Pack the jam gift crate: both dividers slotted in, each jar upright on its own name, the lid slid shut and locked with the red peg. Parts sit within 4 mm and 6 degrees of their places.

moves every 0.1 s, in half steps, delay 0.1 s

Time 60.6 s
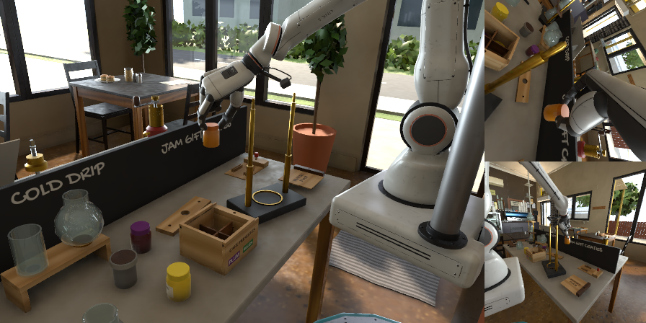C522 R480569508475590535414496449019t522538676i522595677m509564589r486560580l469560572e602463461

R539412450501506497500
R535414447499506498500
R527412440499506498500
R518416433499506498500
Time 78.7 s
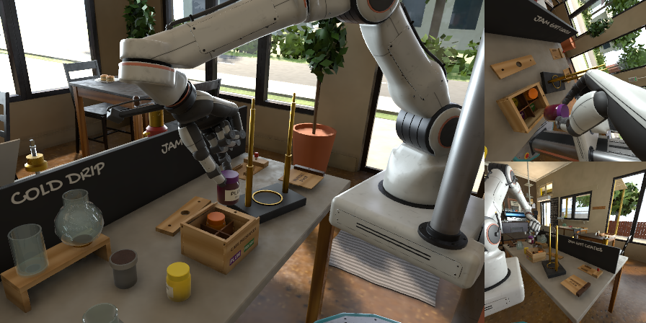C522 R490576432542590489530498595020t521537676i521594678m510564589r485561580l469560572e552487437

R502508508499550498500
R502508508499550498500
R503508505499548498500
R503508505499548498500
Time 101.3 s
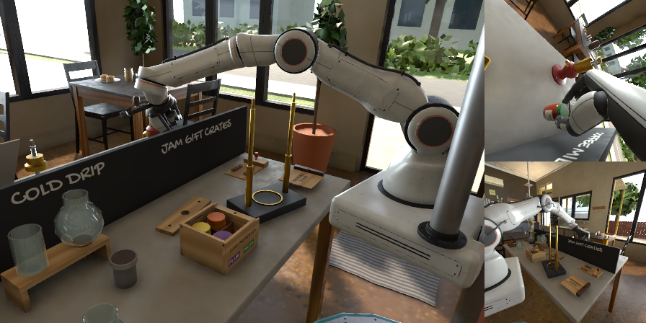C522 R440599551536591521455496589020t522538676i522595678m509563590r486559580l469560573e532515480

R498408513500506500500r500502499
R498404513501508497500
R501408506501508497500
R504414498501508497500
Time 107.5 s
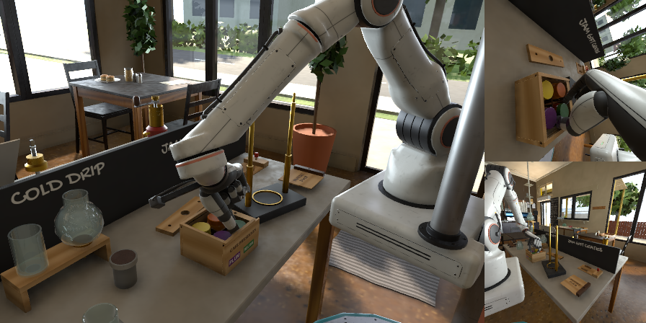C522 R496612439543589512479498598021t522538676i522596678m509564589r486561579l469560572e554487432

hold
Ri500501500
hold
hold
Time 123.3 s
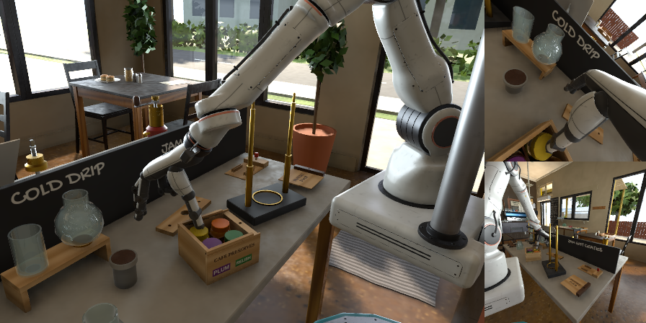C522 R457611443505600498407505536136t521484675i534644678m509649678r486557594l470555585e563476449

hold
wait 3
R504502498t501502501
Rt501502500
R504502495
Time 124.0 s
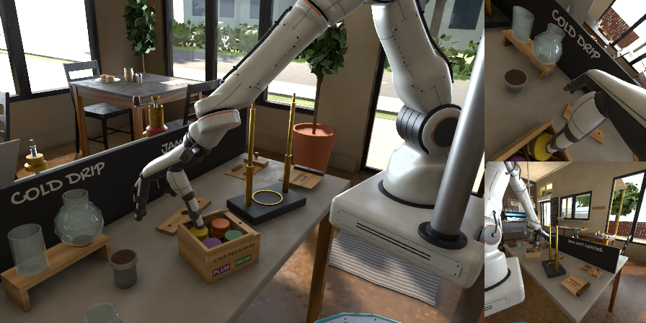C522 R457611442505600497407506536136t520484675i534644678m509649678r486557594l470555585e563476449

R503502494t502502500
R503502494t503504501
R503502494t505504502
hold
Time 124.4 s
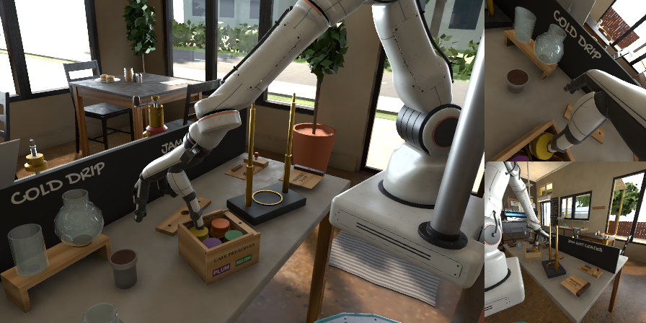C522 R457611441505600498407506536136t518486675i534644678m509649678r486557594l470555585e563476449

Rt506503501
Rt507502501
R502502499
R502494499t508502501
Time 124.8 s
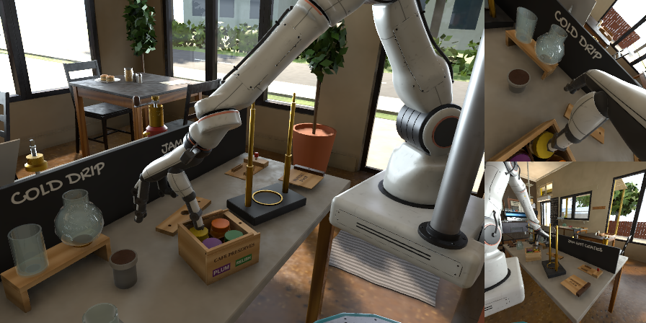C522 R457611441506600498407506535136t519487675i534644678m509649678r486557594l470555585e563476449

R502486499
R502468499
R509454500501504502500t499498500
R533450498501514502500t496496500
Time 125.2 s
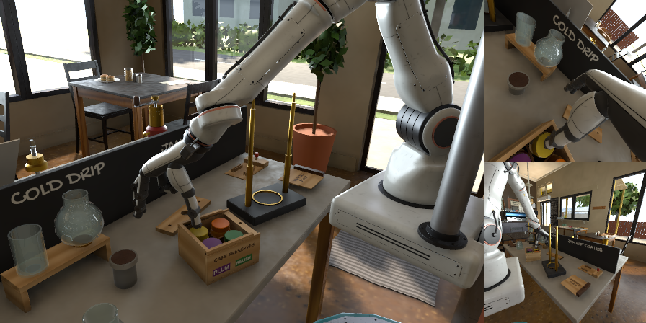C522 R458605441505600498407505537136t526488676i534644678m509649678r486557594l470555585e567474449

R559454495503524501500t495496499
R576458493504530503500
R583466494504534503500
R585470493503536501500
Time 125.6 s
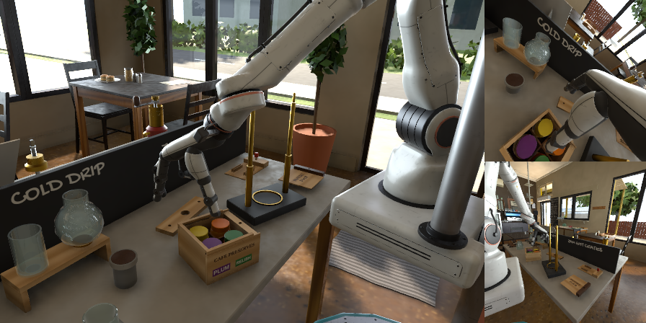C522 R471596440502600499416502553136t522484675i534644678m509649678r486557594l470555585e577469448

R583470494502534499500
R583470494502534499500
R579472494502532499500
R563478495501526497500
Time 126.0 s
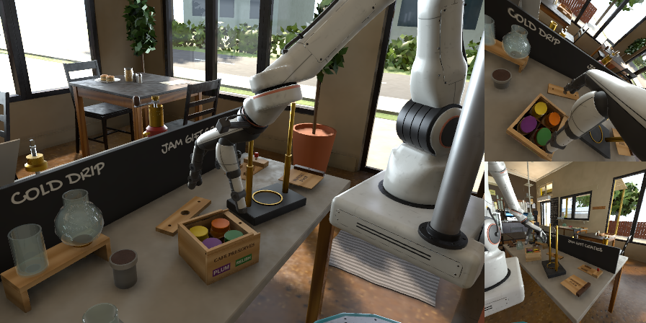C522 R490589438498600500435499576136t521484675i534644678m509649678r486557594l470555585e594464449

R546486496501518497500
R524494498501510497500
R509498500
hold
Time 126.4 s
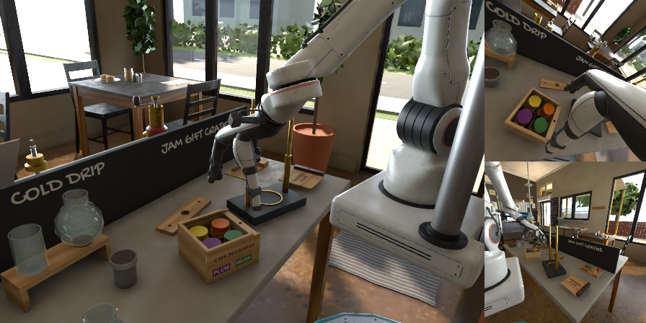C522 R496587437499600501442499581136t521484675i534644678m509649678r486557594l470555585e597463450

hold
hold
R501498502499512498500
R501496502499526498500
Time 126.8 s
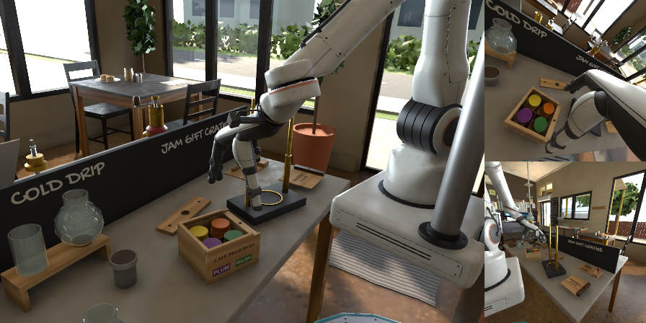C522 R497587438500600500445500583136t521484675i534644678m509649678r486557594l470555585e596464450

R501498502499536498500
R501500502500544500500
R503500501498548501500
R503500501497548499500
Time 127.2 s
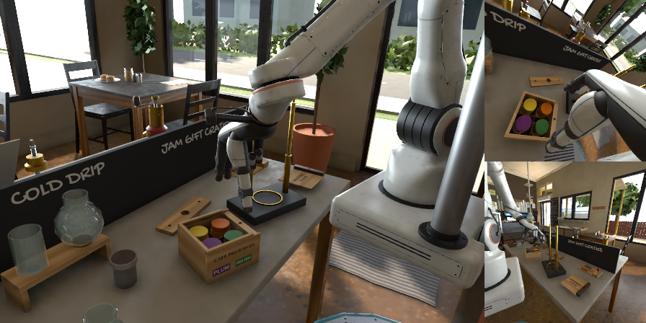C522 R496587437500600500470500595136t521484675i534644678m509649678r486557594l470555585e590465447

R503502501499548498500
R505506497499548498500
R506508494499548498500
R508510493497550499500
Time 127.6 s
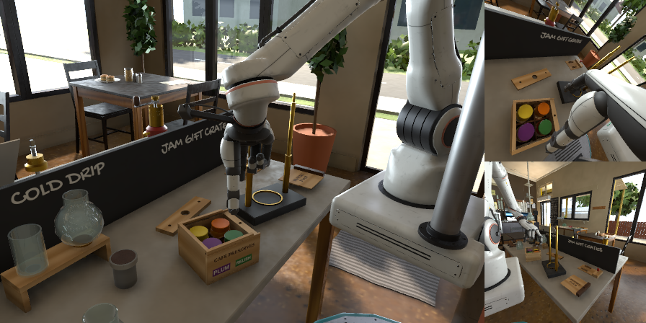C522 R497588437500600498507502600136t521484675i534644678m509649678r486557594l470555585e581468443

R510512493497548499500
R512514493498548501500
R512518493498548501500
R511522494497548499500
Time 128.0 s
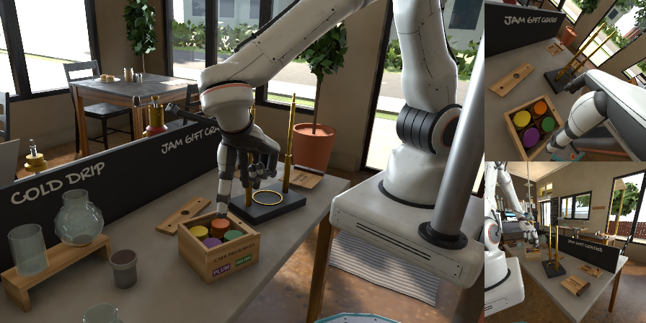C522 R500591434498600498548503588136t521484675i534644678m509649678r486557594l470555585e571473440

R512526496497548499500
R512528498498548501500
R512532498498548501500
R510538501496544502500
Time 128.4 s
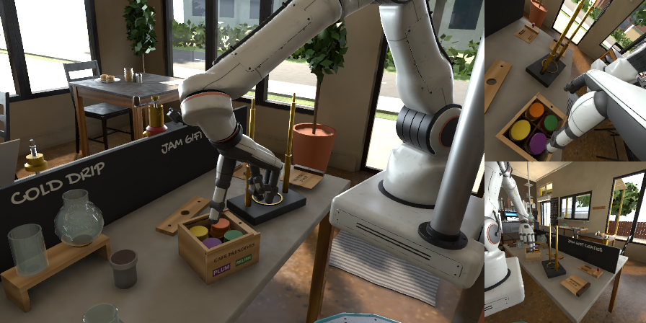C522 R502598433497600498577504564136t521484675i534644678m509649678r486557594l470555585e563477439

R508546502496530502500
R505548502498516501500
R504540500
R503528501
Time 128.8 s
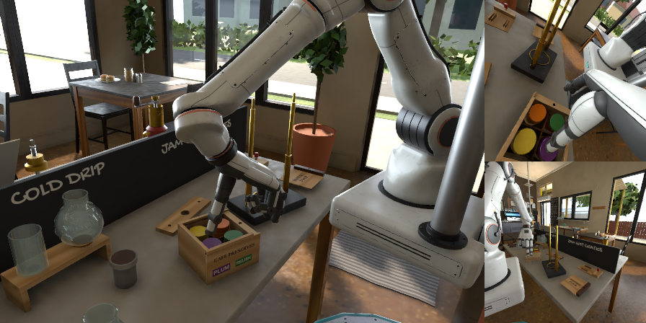C522 R502608433496600498586504551136t521484675i534644678m509649678r486557594l470555585e558481439

R503518501
R503512501
hold
hold
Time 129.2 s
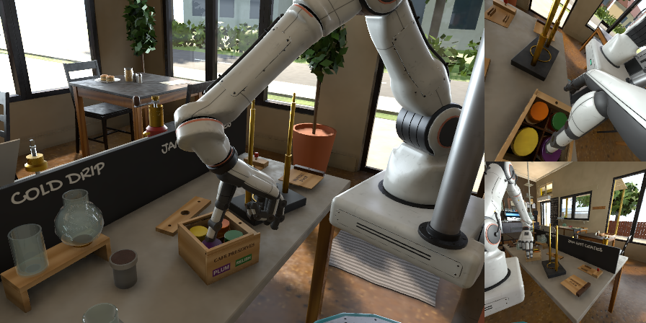C522 R503611433495600497586506551136t521483675i534644678m509649678r486557594l470555585e558481439

Rt500501501
hold
Rt500502501
R504502498
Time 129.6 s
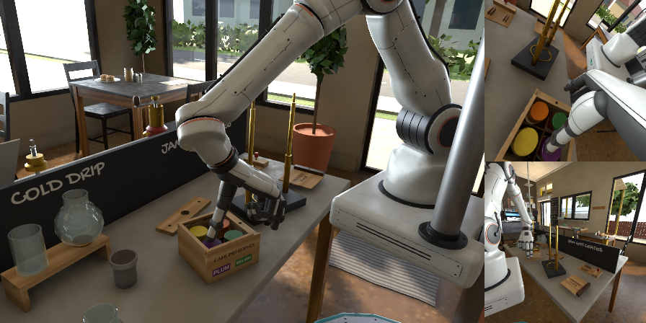C522 R503611433495600497586506551136t521484675i534644678m509649678r486557594l470555585e558481439

R504502495
R506502494
R506502494
R508502493
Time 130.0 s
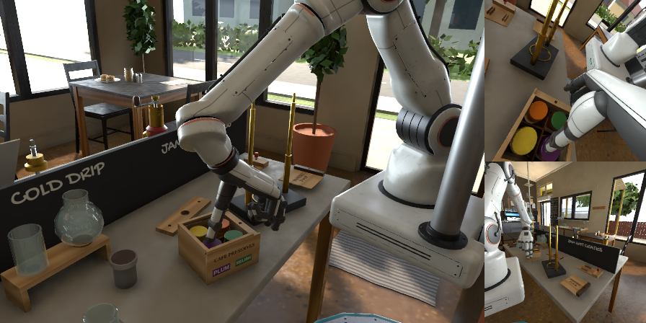C522 R503611432495600497586506551136t524484675i534644678m509649678r486557594l470555585e558481439

R508502493t497502501
Rt496502501
hold
Rt495503501
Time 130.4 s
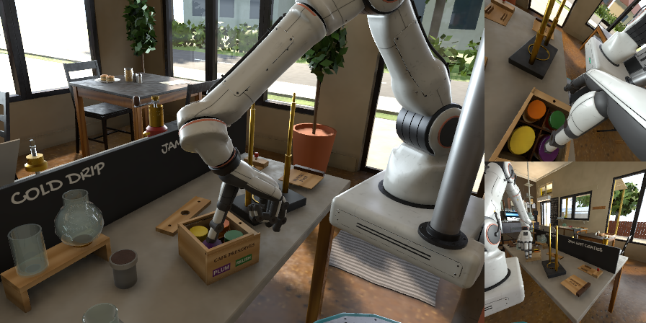C522 R504611432495600497586506551136t524483675i534644678m509649678r486557594l470555585e558481439

hold
R503496501t495503501
R502488499
R502474499
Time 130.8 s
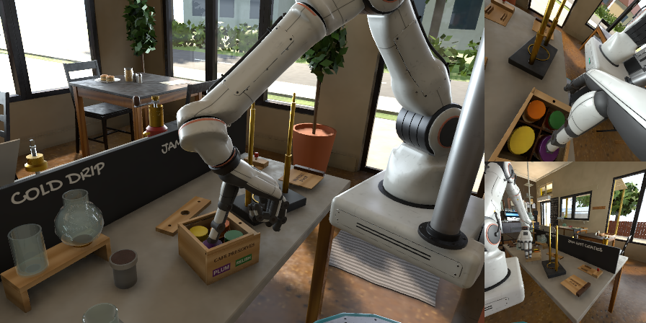C522 R504610431495600497586506551136t519485675i534644678m509649678r486557594l470555585e558481439

R499460498t501499500
R490448490501500497500t503498500
R479440477503500496500
R468436465503500494500
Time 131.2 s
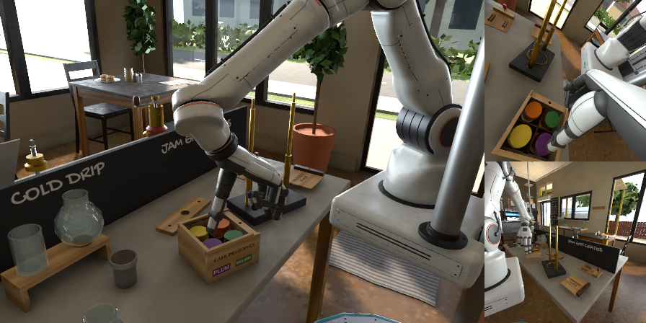C522 R502600430497600497586504551136t520485675i534644678m509649678r486557594l470555585e561479439

R462440459503500494500t501499500
R467452463503500496500
R478468476
R489482488502500499500
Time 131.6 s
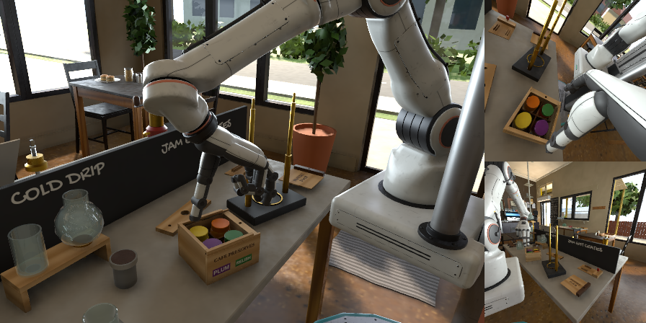C522 R494588421501600499586500551136t521484675i534644678m509649678r486557594l470555585e557483435

hold
hold
hold
hold
R515484519499496503500t500510502i500497500m500494500
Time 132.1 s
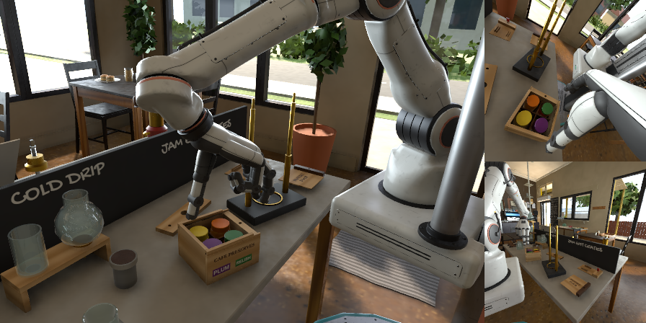C522 R494587421501600500586499551136t521484675i534644678m509649678r486557594l470555585e556484435

R531468540497492504500t500515502i500492500m500489500
R547454557496490505500t500515501i500493499m500488500
R555448568496488505500t500510500m500488500
R559448575497486504500t500509500i500494499m500488500
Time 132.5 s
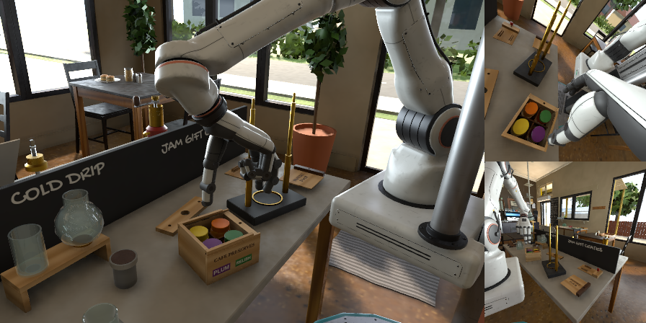C522 R499582428498600498583503556117t522499677i533635679m509639678r486557594l470555585e565476440

R562450578497486504500t500510500i500490500m500488500
R564458581499488503500t500510500i500489500m500488500
R568466584499488503500t500509500i500490500m500488500
R569476585499490503500t500508500i500489500m500488500
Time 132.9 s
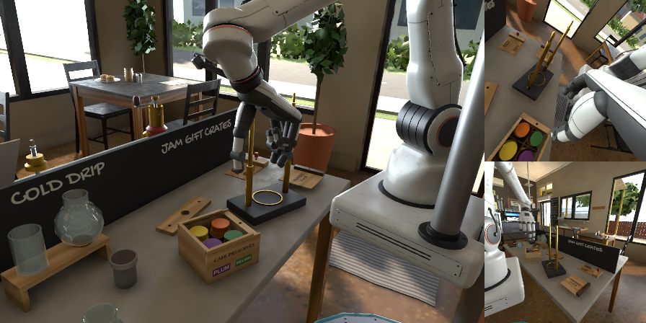C522 R514570447494600493576509565089t522512677i533624678m509622678r486557594l470555585e592464452

R571482585500492500500t500508500i500489500m500488500
R571488585502492499500t500508500i500489500m500488500
R572492586500492500500t500509500i500488500m500488500
R573496588500494500500t500509500i500487500m500488500
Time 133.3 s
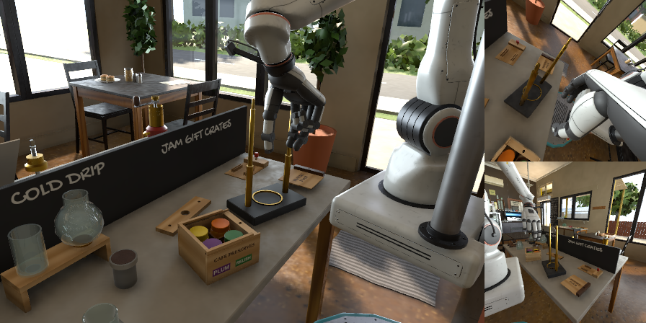C522 R527567463492599491571512569067t522521677i533611678m509608678r486557594l470555585e607462456

R573498588502494499500t500510500i500487500m500489500
R570504587502494499500t500511500i500494500m500494500
R568508588503494501500t500506500m500499500
R565512590503494501500t500504499i500496499m500497499r500500499l500500499
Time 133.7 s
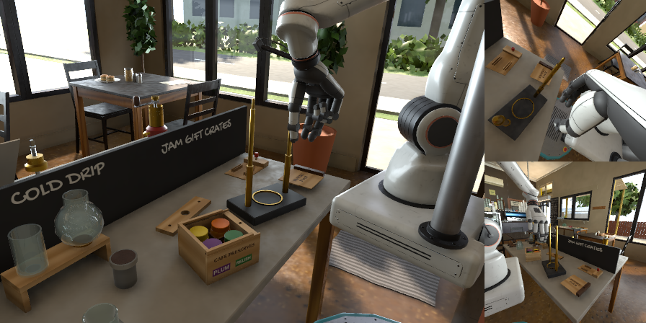C522 R544567484490599488566515573039t522534677i533596678m509594678r486557594l470555585e630465454

R560516590500494500500t500502500i500497500m500499500r499500500
R555522593500494500500t500504499i500498499m500498499
R550528596502494499500t500510498i500496499m500496499r500501497l500501498
R541534594502496499500t500502500i500499500m500499500r500501500l501500500
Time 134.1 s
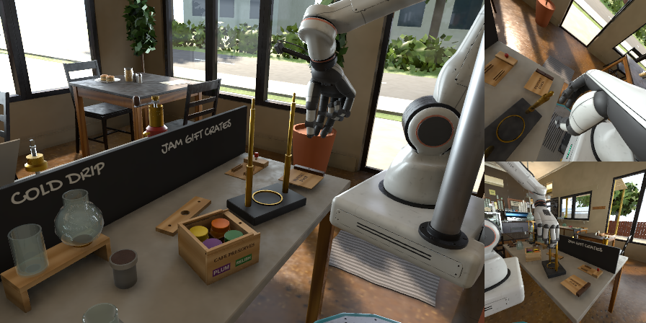C522 R556572504489598485562519577032t522539676i533593678m509592677r486557593l470555584e634466444

R535542595503496501500t500505499i500497500m500498500r500500499l501500499
R528550594503496501500t500497501i500502501m500503501r500500502l500500501
R520556592503496501500l500500501
R512560589504494500500
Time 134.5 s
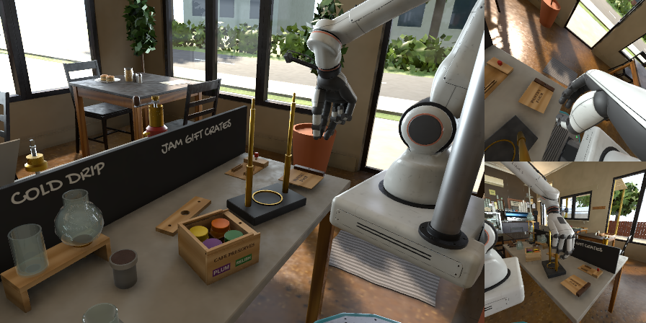C522 R562582524489598483558521579028t522542676i533592678m509591678r486557593l470556584e620463446

R506564587504494500500
R504564584503496501500
R504566580503498501500
R503568573503498501500
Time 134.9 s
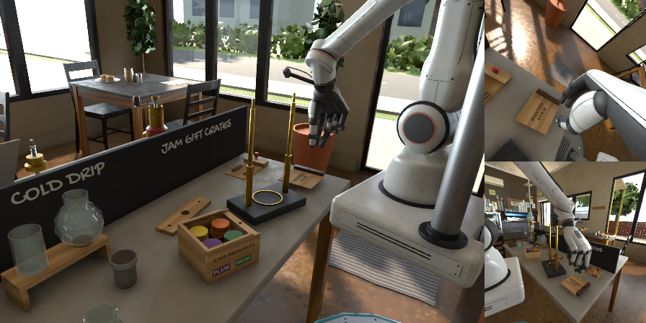C522 R564596543489598481555522581031t522540677i533593678m509593678r486557594l470555585e605463463

R503568564503496501500
R501562540
R501552515
R501530502
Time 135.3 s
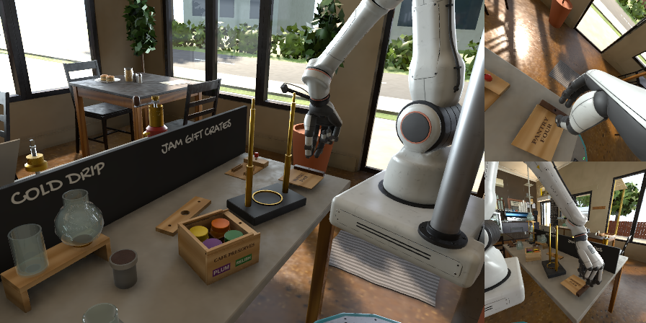C522 R564609554489597480553523582031t522540677i533593678m509593678r486557594l470556585e597465476

hold
hold
hold
hold
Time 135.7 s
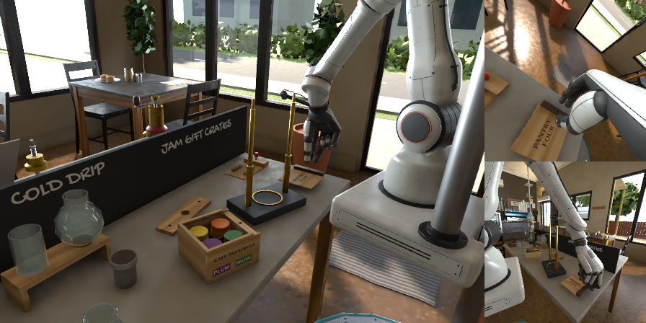C522 R564612555489598482553521582031t522540677i533593678m509593678r486557594l470556585e596466478

R504522498
R504544498t500502500i500497500m500497500
R504548498t500505499i500497499m500498499r500500499l500500499
R502538499t500502500i500498500m500498500r500499500l501500500
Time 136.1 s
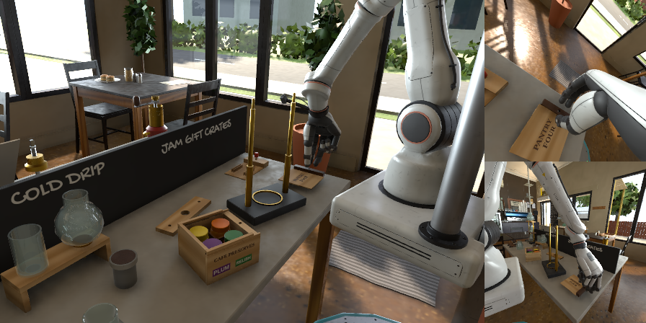C522 R564619555489598482553521582029t522541677i533592678m509591678r486557594l470555585e592468483

R502520499503502501500t500505499i500497499m500498499r500500499l501500499
Rt499499500i501500500m500500501r500500501l500500501
hold
R502500499t500500501i500499501m500498501
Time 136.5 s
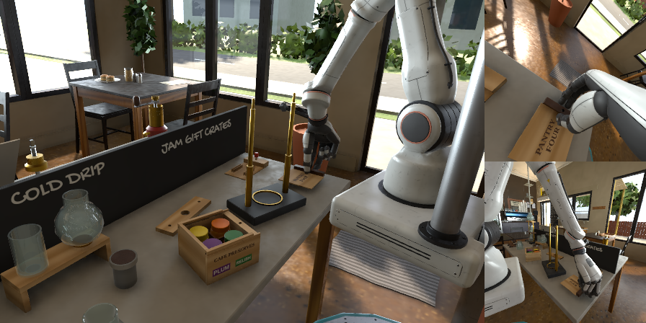C522 R564623555488598483553521582024t521544676i534589678m509590678r486557594l470555585e591469485

Rt500503501i500496501m500494500
Rt500504500i500495500m500494499
Rt500506500i500493500m500494500
Rt500507500i500493500m500494500
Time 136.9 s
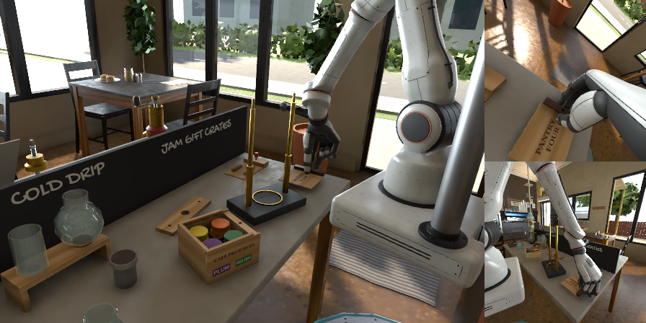C522 R564623555488598483553521582019t521544677i534586678m509585678r486557594l469555585e591469485

Ri500497500m500500499
Rt500504499i499497499m500498499
Rt501511497i499494498m500495498r500500498l501500498
Rt501517495i498490497m499491497r500500496l501501496
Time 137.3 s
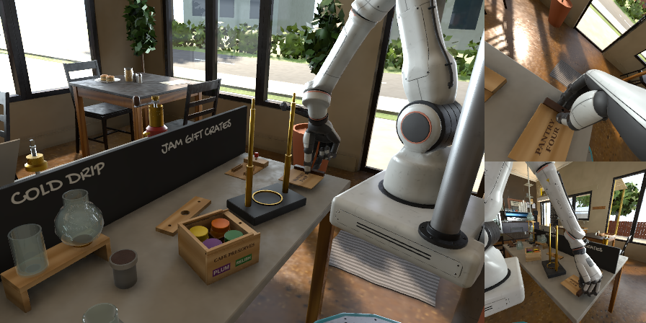C522 R564622555488598483553521582016t521546678i534583679m509584678r486557594l469555585e591469485

Rt502523493i498488496m499489496r500500496
Rr500500496l501501496
Rr500500496l501501496
Rr500500496
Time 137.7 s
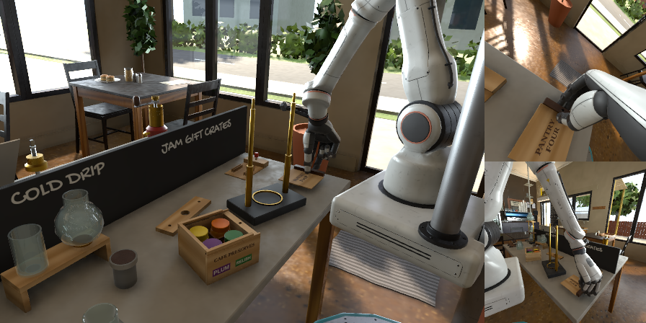C522 R564622555488598483553521582013t521547677i534582679m509582678r486557588l470557579e591469485

Rr500501496l500501497
Rr500501496l500501497
R500500500500500500500
Rr499501496l500501497
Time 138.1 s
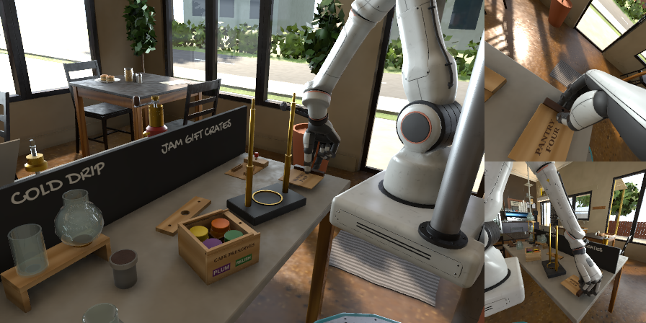C522 R564622555488598483553521582013t521547677i534582679m509582678r486558584l470558576e591469485

hold
hold
Rm500491496r500502498l500501499
hold
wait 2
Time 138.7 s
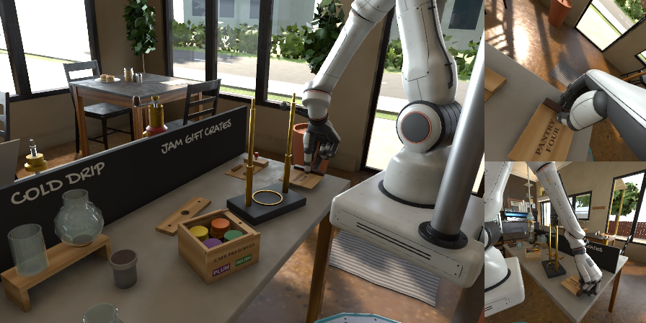C522 R564622555488598483553521582013t521547677i534582679m510582678r486560579l469560573e591469485

Rt502521493r499501499
Rt501510497i499495498m499496498r500501500
Rt500499500i500501500m499500500r500499500
Rm500501500r500499500
Rt500499500i500502500m501502500
Rt500498500i500502500m501502500
Rt500497500i500504500m500503500
R502498499t500493500i500509500m500508500r500499502l500500503
Rt501493499m499508500r500498508l501497507
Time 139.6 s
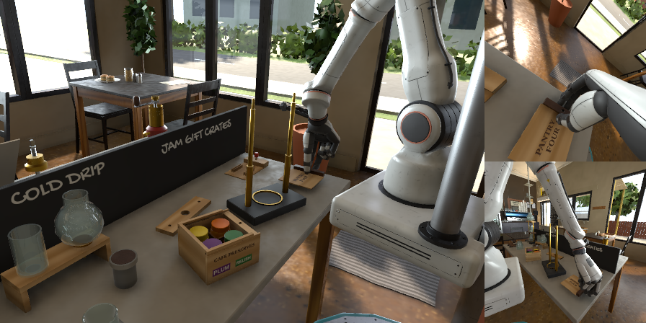C522 R564623555488598483553521582020t521543678i534585679m510585678r486559580l469560573e591469485

Rt501497499i499505499l502495506
Rt500501499l501497506
Rt500502500r500500503l500500502
Rr500500503l500500503
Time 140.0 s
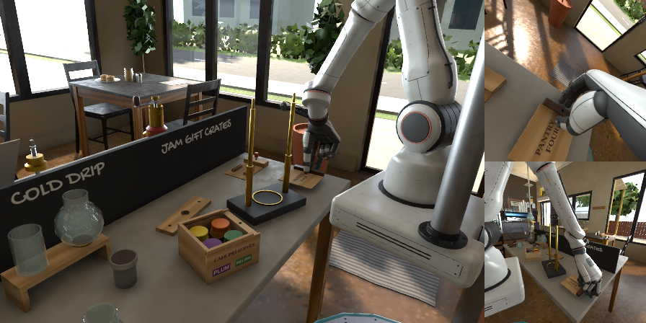C522 R564622555488598483553521582033t521539676i534593678m509593678r486557588l469556581e591469485

Rr500500503
Rr500500503l501500502
Rr500500503l501500502
Rr500500503
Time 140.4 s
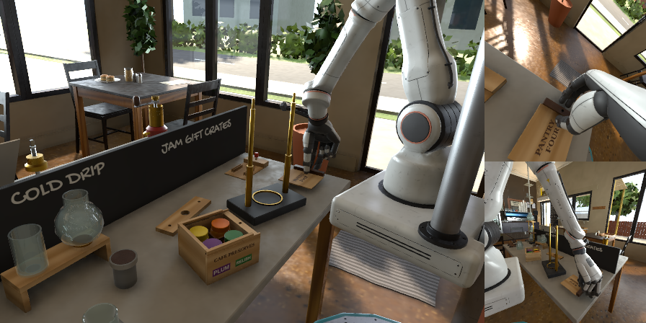C522 R564622555488598483553521582032t521540677i533593678m509593678r486557592l470556583e591469485

hold
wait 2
R501500497
hold
hold
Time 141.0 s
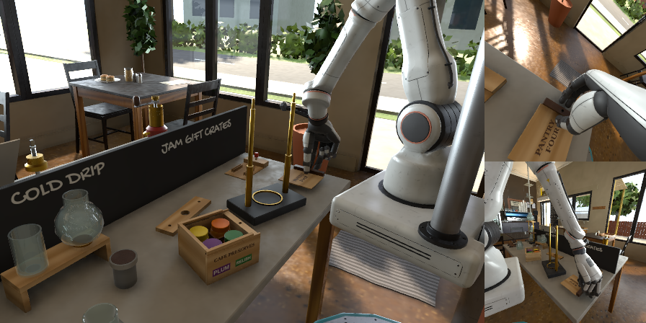C522 R564623555488598483553521582032t521540677i533593678m509593678r486557594l470556584e591469485

R500496500
R499480498
R501462497
R501446497
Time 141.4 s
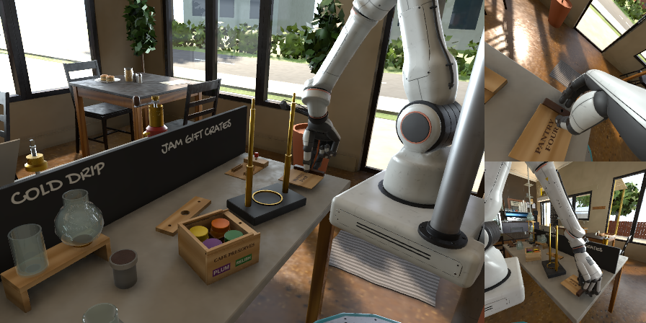C522 R564618554488598483553521582032t521540677i533593678m509593678r486557594l470556584e593468482

R502440499
R500452500
R500474500
R500506500
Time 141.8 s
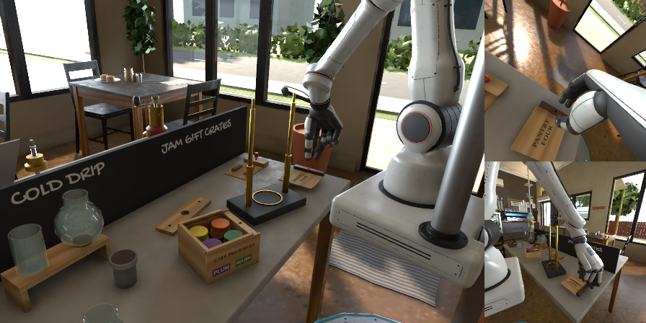C522 R564608554488598483553521582032t521540677i533593678m509593678r486557594l470556584e598465475

R502530499
R502526499
hold
hold
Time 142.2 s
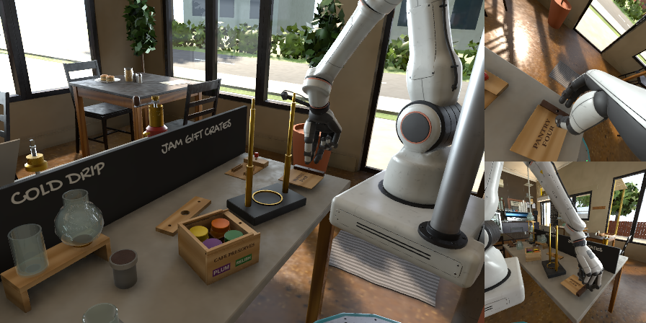C522 R564613554488598483553521582032t521540677i533593678m509593678r486557594l470556584e596466478

hold
hold
R501522502500498500500
R501542502499496498500t500503500i500499501m500497500
R502546499t500503499i500501500m500498499
